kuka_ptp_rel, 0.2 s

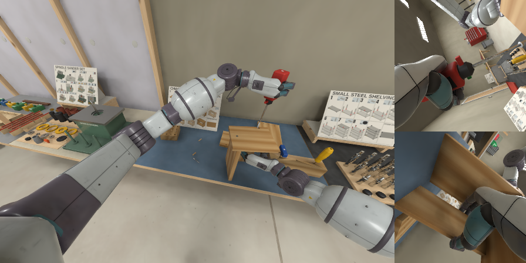R joints 62 59 -68 109 -114 -14 82, 744 -151 923, 98 18 1, -18 98 -2, 73, tips 21 9 153, 30 103 155, 6 103 155. L joints 89 17 -53 82 -50 50 37, 789 -229 1231, 50 -86 -6, 86 50 -11, 0, tips 13 -55 141, 27 -38 131, 8 -43 97. Torso joints 473. Base. Head 13 41. Camera 202 18 1443, 74 17 -65, 22 -98 0

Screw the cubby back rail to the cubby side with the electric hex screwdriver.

R: GRIP(58.2)
